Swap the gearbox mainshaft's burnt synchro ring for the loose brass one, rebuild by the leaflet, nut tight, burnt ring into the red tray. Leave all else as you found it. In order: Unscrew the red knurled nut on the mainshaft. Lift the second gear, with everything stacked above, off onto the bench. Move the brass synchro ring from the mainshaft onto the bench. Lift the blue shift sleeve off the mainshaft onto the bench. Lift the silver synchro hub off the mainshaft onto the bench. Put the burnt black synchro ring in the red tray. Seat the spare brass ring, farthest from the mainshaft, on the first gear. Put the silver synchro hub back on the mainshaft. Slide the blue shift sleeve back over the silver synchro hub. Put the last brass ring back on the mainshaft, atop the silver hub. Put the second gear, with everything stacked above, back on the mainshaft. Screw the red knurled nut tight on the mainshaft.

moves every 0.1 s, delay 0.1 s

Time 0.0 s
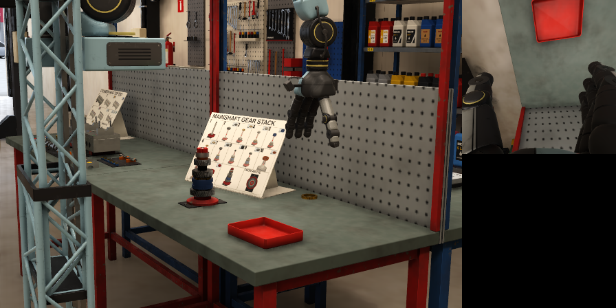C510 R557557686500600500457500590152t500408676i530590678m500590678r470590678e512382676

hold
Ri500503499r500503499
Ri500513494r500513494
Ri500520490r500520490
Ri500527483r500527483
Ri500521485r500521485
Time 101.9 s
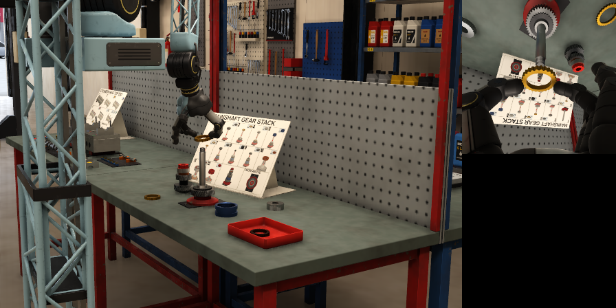C510 R474575787521588544409500542046t500464658i530595676m500533660r470599675e461400769

R500503499500500500500e502504501
hold
hold
R501506501
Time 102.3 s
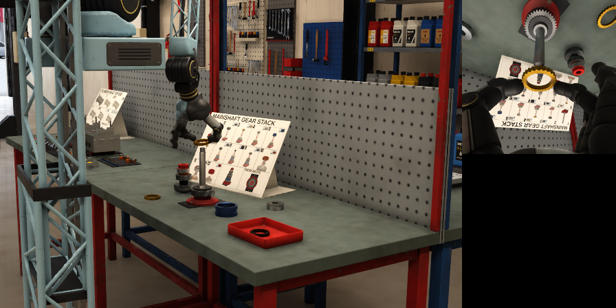C510 R474576787521587544409500542046t500464658i530595676m500533660r470599675e461401769

R502515502
R501529501m500491496
R501541500
R500550499m500491497
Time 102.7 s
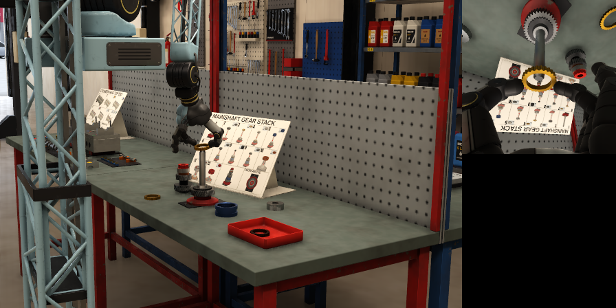C510 R474585787521587544409500542047t500464658i530595676m500533660r470599675e464413775

R500553499t500505498
R499548499e511552515
R499539499e509542510
R500528499e504531507
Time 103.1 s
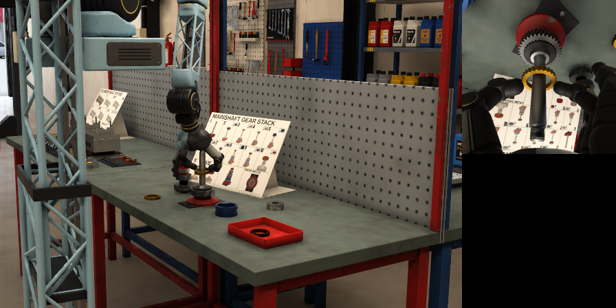C510 R474604787521587544409500542047t500464658i530595676m500533660r470599675e467430781

R500519499
R500513500
R500510499
R500506499
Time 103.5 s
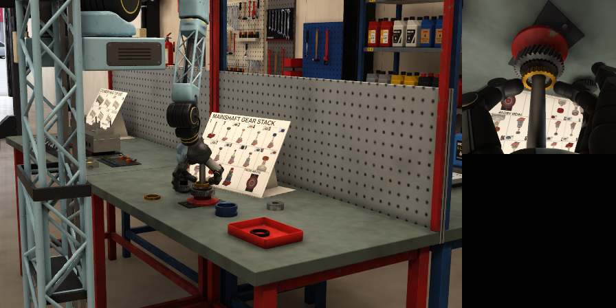C510 R474614787521587544409500542046t500464658i530595676m500533660r470599675e468442784

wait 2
Rt500503499m500496499
R501500500t500501500m500500501
Rt500500501m500501500
R501498500
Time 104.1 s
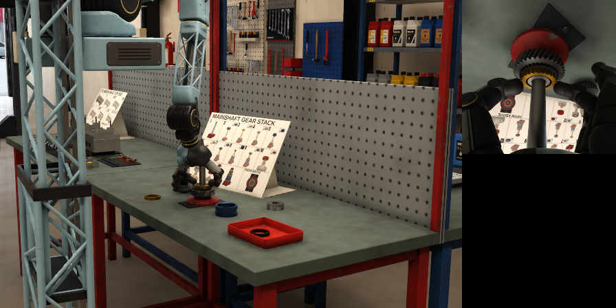C510 R474614787521587544409500542047t500463658i530595676m500533660r470599675e468442784

R500494500t500499501
R500487500i500502499r500502499
R500477500t500496506i500512494m500504506r500510494
R500466499t500494510i500520489m500508511r500517489
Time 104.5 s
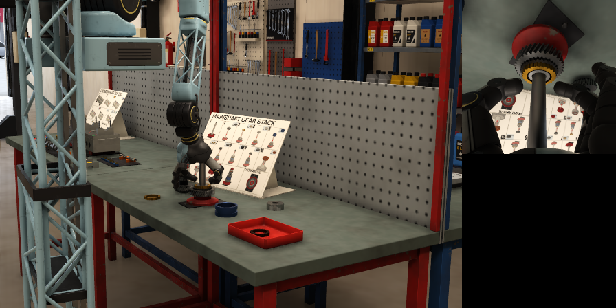C510 R474609787521587544409500542050t500462661i530598674m500535662r470602673e467436783

R500455500i500520488r500518488
R500447500t500497505i500516489r500512491e494443481
R500444500t500498502i500510492r500508493
R501443500t500497501i500506495
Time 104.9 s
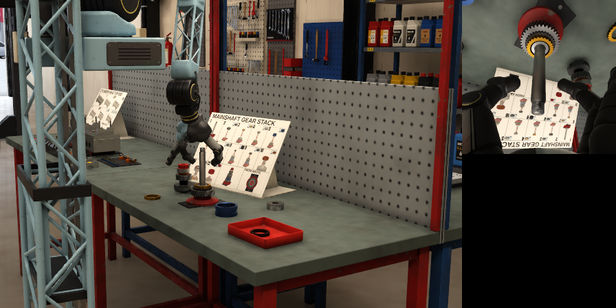C510 R474588787521587544409500542063t500456670i530621660m500542671r470618662e464414776

R502445500t500500499i500503497
R504449499r500503497
R515463495i500503497
R528478492i500504496
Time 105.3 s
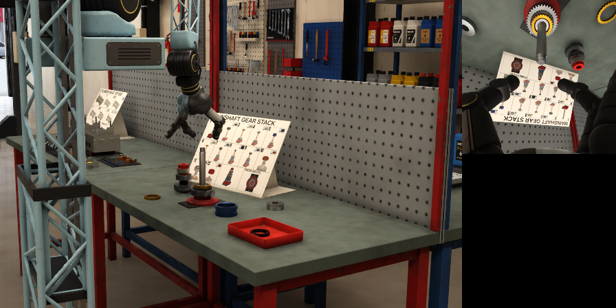C510 R477568786521587544409500542063t500456670i530622660m500542671r470618663e461392763

R542495489r500503497
R550506487e545505478
R553511484r500505496e550511477
R555511484e547511476
